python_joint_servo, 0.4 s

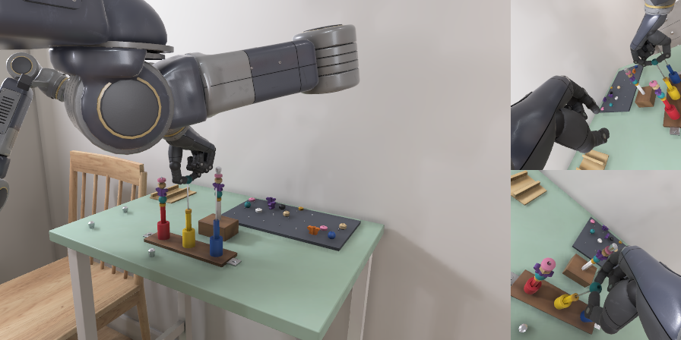R joints 28 101 -93 129 59 -88 104, 381 -62 153, 2 1 -100, 100 0 2, 5, tips 17 33 107, 18 59 108, 6 45 63, -10 43 56, -22 42 51. L joints 57 40 -29 121 86 -98 -24, 399 184 242, 25 -36 -90, -51 74 -44, 14, tips 15 -27 125, 15 -68 126, 6 -44 74, -10 -40 66, -22 -39 60. Torso joints 531. Base. Camera -215 -558 391, 84 47 -26, 49 -87 2
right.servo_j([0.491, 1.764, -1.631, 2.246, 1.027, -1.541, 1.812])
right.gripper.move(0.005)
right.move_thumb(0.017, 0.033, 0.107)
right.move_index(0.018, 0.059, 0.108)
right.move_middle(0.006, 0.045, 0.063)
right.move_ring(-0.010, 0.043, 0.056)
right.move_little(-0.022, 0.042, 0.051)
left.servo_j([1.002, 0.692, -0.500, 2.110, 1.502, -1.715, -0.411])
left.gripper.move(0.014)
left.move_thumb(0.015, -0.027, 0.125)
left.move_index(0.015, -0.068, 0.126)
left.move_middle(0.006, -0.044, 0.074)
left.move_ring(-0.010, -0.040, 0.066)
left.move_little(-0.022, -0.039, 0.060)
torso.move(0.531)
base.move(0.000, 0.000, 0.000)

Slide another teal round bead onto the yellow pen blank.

right.servo_j([0.459, 1.673, -1.817, 2.235, 0.842, -1.488, 1.894])
right.gripper.move(0.000)
right.move_thumb(0.017, 0.038, 0.104)
right.move_index(0.019, 0.053, 0.105)
right.move_middle(0.007, 0.045, 0.063)
right.move_ring(-0.010, 0.044, 0.055)
right.move_little(-0.021, 0.041, 0.051)
left.servo_j([1.000, 0.698, -0.498, 2.109, 1.505, -1.715, -0.406])
left.move_index(0.015, -0.067, 0.125)
left.move_middle(0.006, -0.043, 0.074)
left.move_little(-0.021, -0.039, 0.060)
torso.move(0.530)
